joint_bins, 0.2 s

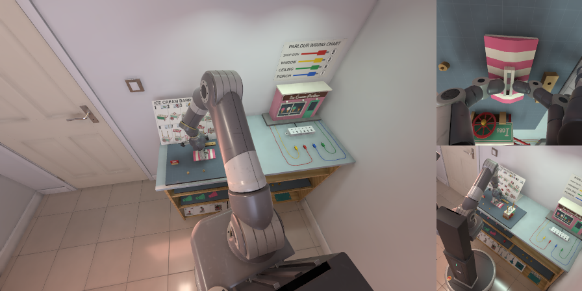R joints 6 50 15 100 -50 46 37, 604 -6 44, -3 -21 -98, 97 -23 2, 12, tips 0 -20 157, 30 118 163, 0 15 160, -30 114 166. Torso joints 869. Base. Head -21 52. Camera 11 129 882, 58 -23 -78, -36 -93 0

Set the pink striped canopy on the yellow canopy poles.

135 118 136 134 123 133 117 0 128 129 128 128 124 131 128 128 128 128 126 130 127 128 128 128 128 128
